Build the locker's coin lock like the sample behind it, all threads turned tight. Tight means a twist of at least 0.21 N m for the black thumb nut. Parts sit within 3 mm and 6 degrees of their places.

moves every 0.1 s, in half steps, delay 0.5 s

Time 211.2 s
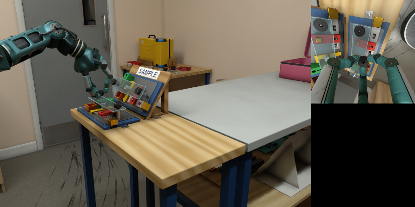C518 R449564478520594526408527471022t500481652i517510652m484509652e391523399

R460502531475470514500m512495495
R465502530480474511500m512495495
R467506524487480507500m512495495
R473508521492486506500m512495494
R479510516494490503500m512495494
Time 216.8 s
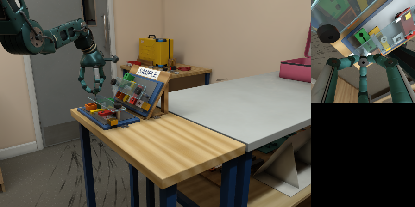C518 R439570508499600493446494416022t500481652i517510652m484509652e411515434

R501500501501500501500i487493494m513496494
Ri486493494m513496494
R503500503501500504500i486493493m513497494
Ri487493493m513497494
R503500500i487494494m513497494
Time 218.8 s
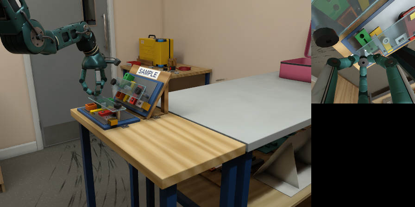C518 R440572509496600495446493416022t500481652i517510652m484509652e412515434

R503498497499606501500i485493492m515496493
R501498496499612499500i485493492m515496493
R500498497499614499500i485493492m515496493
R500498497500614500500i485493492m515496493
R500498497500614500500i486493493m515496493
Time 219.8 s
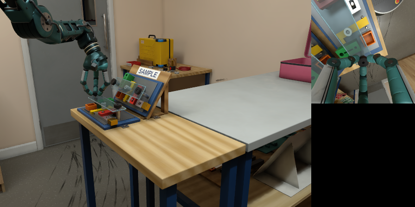C518 R440572508491599505412489546022t500481652i516510652m483510652e413505449

R500498500501614499500i486493493m515496493
R500498500500616500500i486493493m515496494
R501498501501616501500i486493493m515496493
R501498501501614501500i486493492m515496493
R501498501501614499500i485493492m515496493
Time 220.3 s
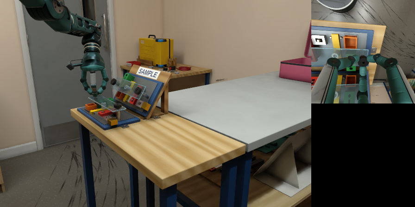C518 R440572508499599510494490599022t500481652i517510652m484509652e420493460

R503498503501616499500i485493492m515496493
R503498503501616499500i485493492m515496493
R503498503503614500500i485493492m515496493
R503498503503616500500i485493492m515496493
R504498501501616499500i485493492m515496493
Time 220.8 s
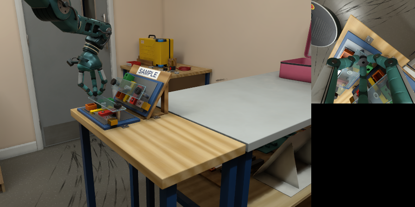C518 R440572508508600505583490555022t500481652i517510652m484509652e425493457

R504498501501614499500i485493492m515496493
R504498501501614496500i485493492m515496493
R504498501501616496500i485493492m515496493
R504498499501616499500i485493492m515496493
R504498499501610499500i485493492m515496493
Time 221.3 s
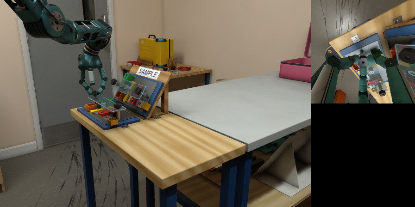C518 R440572508509599495593490465022t500481652i516510652m484509652e423505445

R503498500501572499500i485493492m515496493
R503498500501530499500i485493492m515496493
Ri485493492m515496493
Ri485493493m515496493
R503498500499498499500t500507497i488494494m512497494
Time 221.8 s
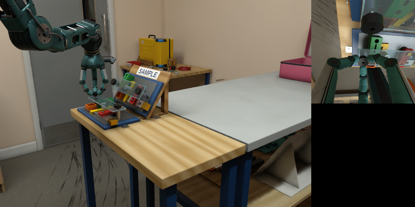C518 R440572508501599489517489402022t500481652i516509652m484509652e417513436

R503498500499496499500t500503499i495498498m505499498
R503498500499492499500t500499500i501500500m499500500
R501498499500480500500
R501498499500464500500t500498500i501501500m499501500
R500500497499432501500t500498500i502501500m499501500
R500500497497400500500t500495500i504503500m496502500
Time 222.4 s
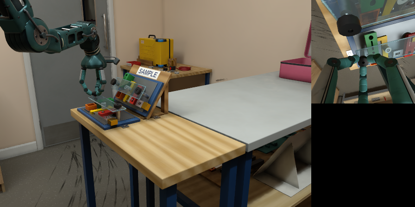C518 R440572509498600490484490402022t500481652i516510652m483510652e415514435

R499500499500382500500t500492500i507504500m494504500
R497500500500380500500
R500500500500378500500
R500500500499378501500i502501500
R500500500499380501500
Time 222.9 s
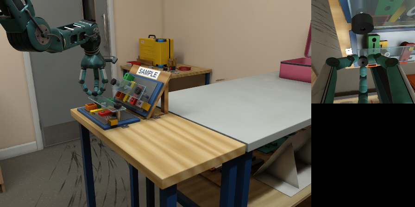C518 R440572508502599490513490401027t500478652i518511652m481511653e417513436

R500500500499380501500
R500500500501380501500
R500498500501378501500
R500498500500378500500
R500498500499380499500
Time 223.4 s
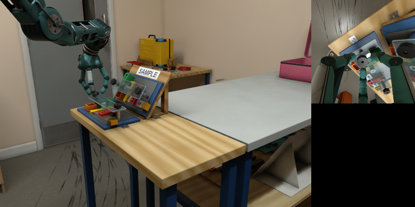C518 R440572508511599496593489466042t500470652i525514652m475515653e423506445

R500498500499380499500
R500498500499380501500
R500500500500380500500
R500500500500378500500
R500502497499378499500
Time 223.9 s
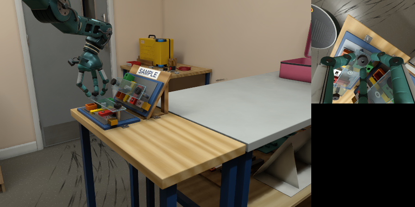C518 R441572508508599508573489568043t500470652i526515652m475515653e425493457

R500500500499378499500
R500500500500378500500
R500500500501380499500
R500500500501380499500
R500500500500378500500
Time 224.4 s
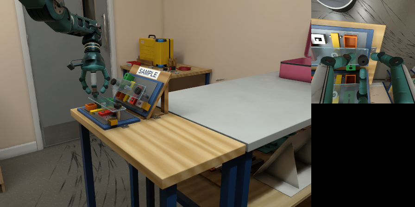C518 R440572508496599511473489596043t500470652i526515652m475515653e419494458

R500500500500380500500
R499502499500380500500
R499500499500378500500
R500500500501384499500
R503500500501424499500
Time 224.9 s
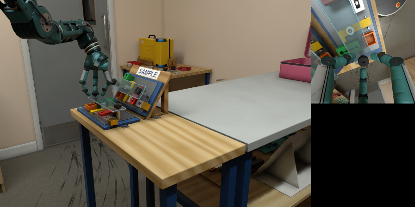C518 R440572509489599502402489519043t500470652i526515652m475515653e413507447

R503500500501470499500
hold
hold
Rt500502500i499499500m502499500
R500500497499502501500t500507500i494496500m507496500
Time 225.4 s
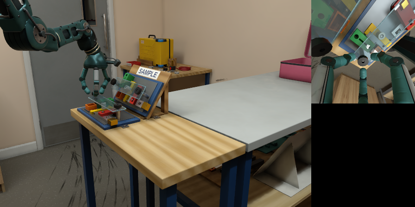C518 R440572508493599491438489422043t500470652i526515652m475515653e413513437

R501500499499506501500t500511500i490494500m511494500
R500500500500510500500t500511500i490494500m510494500
R500500500501520499500t500502500i497498499m504498499
R500500500500538500500t500503498i495497497m507496496
R500502500499570501500t500505497i493496495m510494494
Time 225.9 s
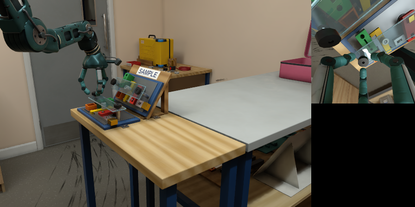C518 R440572509495599491449490415042t500471652i525515652m475515653e413514436

R500500500500602500500t500506497m509495495
R503500500500618500500t500508497i492495496m510494495
R503500500500620500500t500509496i491494496m512493494
R501500499499622499500t500510496i489494495m513492494
R501500499499622499500i488493495m514492493
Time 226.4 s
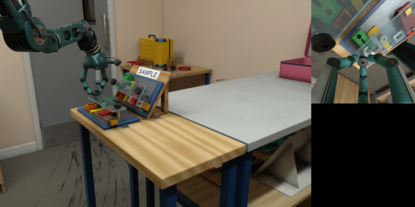C518 R440572508493599492436489424024t500480652i517510652m482510653e413513437

R501500499500622500500
R501500499500622500500t500510496
R501500499499622501500m513492493
R501500499499620501500
R501500499500620503500
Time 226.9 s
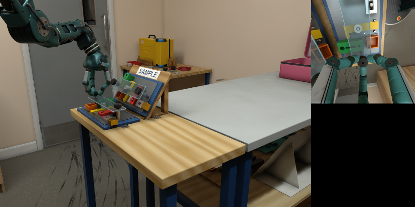C518 R440572508489599501401489503022t500481652i517510651m483510652e413507446

R501500499500622503500
R501500499500622503500
R500500500501624501500
R500500500501624501500
R500500500501622501500
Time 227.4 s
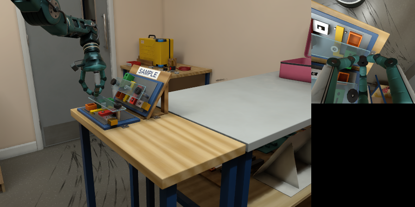C518 R440573508497599510467489594022t500481652i516509652m484509652e418495458

R500500500501622501500i489492494m512492494
R501500501503622503500i489492494m512492494
R501500501503622503500i489492494m512492494
R503500500503624500500i490492494m512492493
R500500500503624500500i490492494m512491493
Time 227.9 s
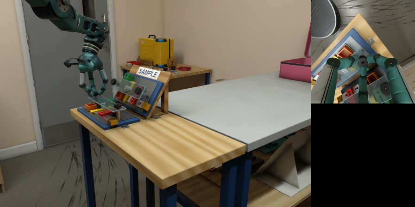C518 R440572508508599508561489579022t500480652i516509652m484509652e424493458

R501500501503622500500i490492494m512491493
R503500500503622500500i490492494m511491493
R501500499503622500500t500511495i490492495m511491494
R501500499503622500500i491492495m511491494
R501500501503612497500i491492495m511491494
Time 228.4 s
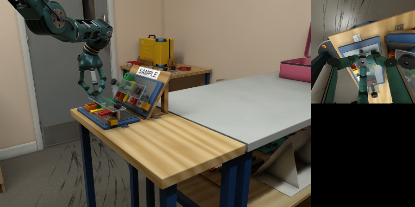C518 R440573508511599496595488471021t500480652i516509652m484509652e423504446

R501500501503572497500i491492495m511491494
R501500501503528500500i491492494m512491493
Rt500509496i493493496m510492495
Rt500508497i495494497m507493496
Rt500506498i496495498m506495497
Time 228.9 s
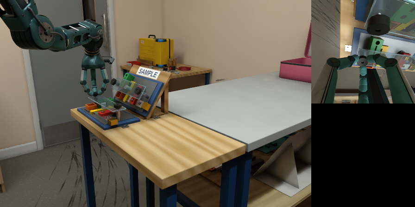C518 R440573508501599488517488402021t500480652i516509651m484509652e417513437

R500500500500498497500t500502499i498498499m502498499
R500500500500492500500t500499500i500500499m500500499
R500500500500480500500t500499500i501500500m499500500
R500500500500464500500t500498500i501501500m499501500
R500498500500430500500t500498500i502501500m498501500
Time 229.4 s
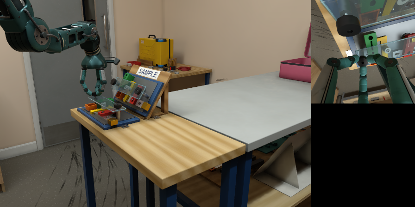C518 R440573508498599490485489402022t500480652i516509652m483510653e415514435

R499498499499398501500t500494500i505503500m494504500
R499500499500382500500t500491500i507504501m493504500
R499500501500378500500t500493500
R501500501500380500500t500497500
R501498501501380501500i502501500
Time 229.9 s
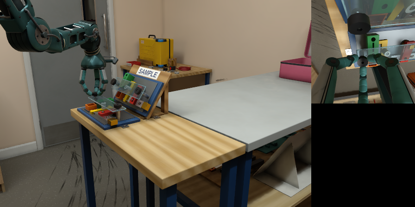C518 R440573508501599489506489401026t500478652i518510652m481511653e416514435

R500500500500378500500t500501500
R500498500500378500500
R499498499499380501500
R499500499499380501500
R500500500500378500500
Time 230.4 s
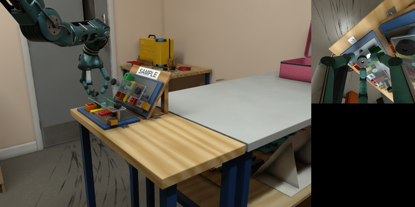C518 R440572508510599495589489457043t500469652i525514653m475515653e422508443

R500498500500378500500
R501498499500380500500
R500498500500380500500
R500500500499380499500
R500500500499378499500
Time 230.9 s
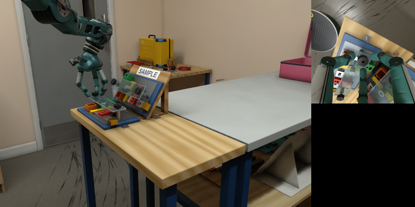C518 R440572508509599506585489552043t500470652i526515652m474515653e425495455

R500500500500378500500
R500502500500380500500
R500500500501380499500
R500500500501378499500
R501500499499378499500
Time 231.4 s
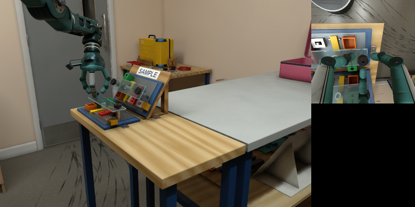C518 R440572508498599511481489598043t500470652i526515652m474515653e421492460

R500500500499378499500
R500500500500380500500
R499502499501380501500
R499500499501380499500
R500500500501388499500
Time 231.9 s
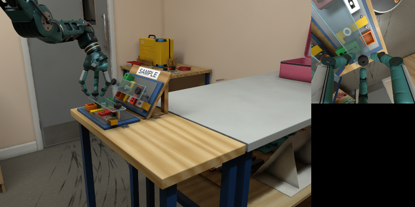C518 R440572509490599505408489538043t500470652i526515652m474515653e414505449

R503500500501428499500
hold
R500500500500494500500
hold
hold
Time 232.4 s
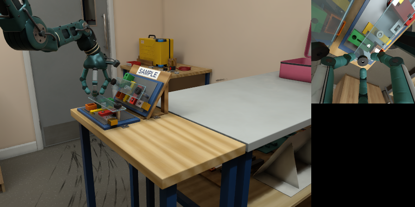C518 R440572508492599493425489435043t500470652i526515652m474515653e413513438

R501500499500502500500t500503500i498499500m503498500
R501502499500504500500t500508500i493496500m508495500
R499502499500506500500t500512500i490494500m511494500
R499502499500510500500t500509500m507496500
R500500500500522500500t500504499i495497498m506497498
R500500497499538501500t500505497i493496496m509495495
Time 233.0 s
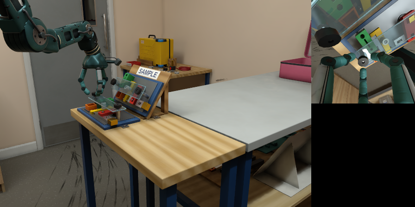C518 R440572509495599491450490414043t500470652i526515652m474515653e413514436

R500502497499570501500t500506496i492496495m510494494
R500500497500600500500
R500500497500616500500t500507497m510494495
R499500499500622500500t500508497i492495496m512493494
R500498500500622500500t500509496i491494495m513492493
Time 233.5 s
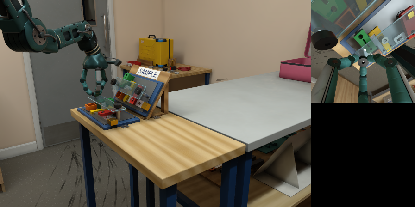C518 R440572508494599492442490419024t500480653i517510653m482510653e413514436

R500498500499620499500
R500498500499620499500
R500498500500622500500m513492493
R500498500500622500500
R500498500500620500500
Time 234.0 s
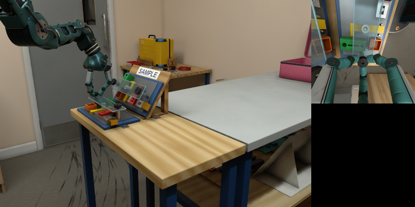C518 R440573508489599499401489493022t500480652i516509651m483510652e412509443

R500498500501622501500
R500498500501622501500
R500498500500620503500
R500498500501622501500
R500498500501622501500
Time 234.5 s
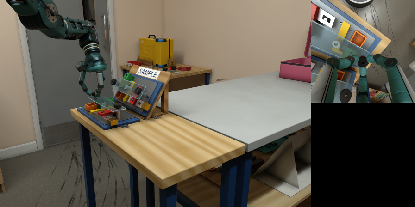C518 R440573508495599509448490585022t500481651i516509651m483510652e417498456

R500498500501622501500
R503500500501622501500
R503500500503622500500
R503498500503622500500
R501498499503622500500
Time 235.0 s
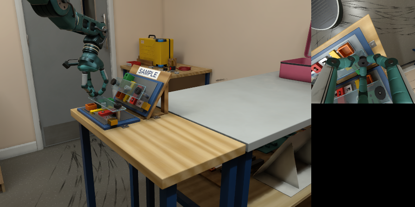C518 R440573508506599509552489585022t500481651i516509651m483510652e424491460

R501500499503622500500
R501500499503622500500
R501498499503622500500
R501500499503622497500
R501500499503622497500i490494495m511492493
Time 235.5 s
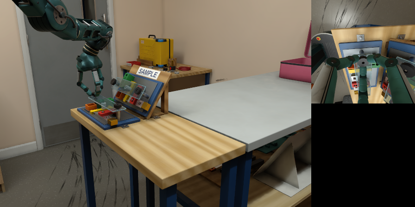C518 R440573508511599498599489493022t500480651i517510651m484509652e424502449

R501498499503614497500m512492493
R501498499504572499500m512492493
R500498500503528497500m512492493
Rm512492493
R500498500501500499500m512492493
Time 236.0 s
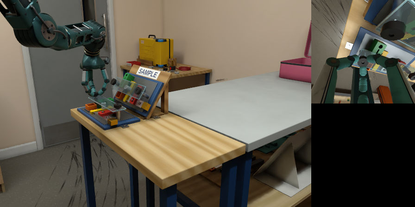C518 R440573508504599489548489413022t500480651i516509651m484509652e418512438

Rt500507497i493495497m509494495
R500498500500496500500t500502499i498498499m503498499
R499498499500492500500t500499500i501500500m499500500
R499498499500480500500t500499500i501501500
R499498499500464500500t500498500i501501500m499501500
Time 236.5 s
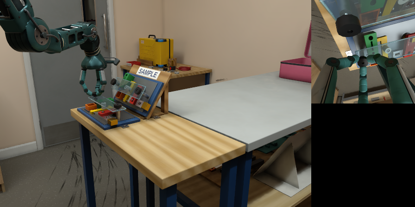C518 R440573508498599489485489402022t500480651i516509651m483510652e415514435

R499496499500430500500t500498500i502501500m498501500
R500496497500398500500t500494500i505503500m494503500
R500498500500382500500t500493500i506504500m493504500
R501500501500380500500t500495500
R501500501500378500500i504502501
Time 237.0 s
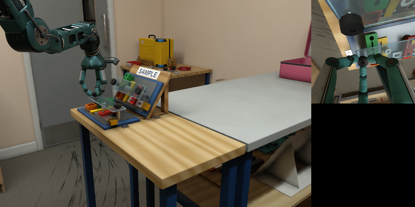C518 R440573508499599490489490401025t500479652i517510652m482510652e415514435

R500500500501378501500t500499501
R500498500500380503500
R500498500499378501500
R500498500500378500500
R500500500500380500500
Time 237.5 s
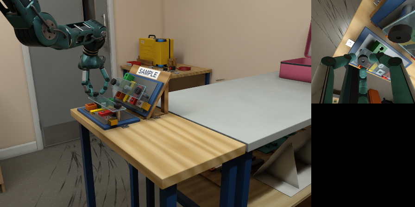C518 R440573508508599492571489430040t500471652i523514652m476514652e420510440

R501500499500380500500
R500498500500378500500
R500498500500380500500
R500498500500380500500
R500500500499380499500
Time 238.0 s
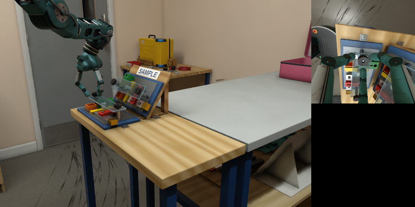C518 R440572508510599504594489532043t500470653i525515652m475515652e425498453

R500500500499378499500
R500500500500378500500
R501502499500380500500
R500500500501378499500
R500500500501378499500
